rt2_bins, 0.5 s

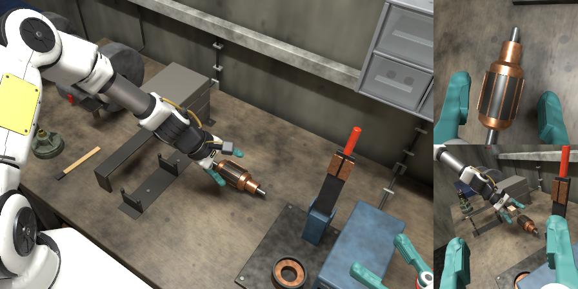R 370 -238 303, 41 91 -7, 91 -41 -3, 72. L 519 114 97, 39 -51 -77, -88 4 -47, 63. Camera 37 -188 813, 55 38 -75, 58 -82 0

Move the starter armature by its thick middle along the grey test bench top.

0 128 128 128 128 128 128 0 144 131 106 148 163 136 32
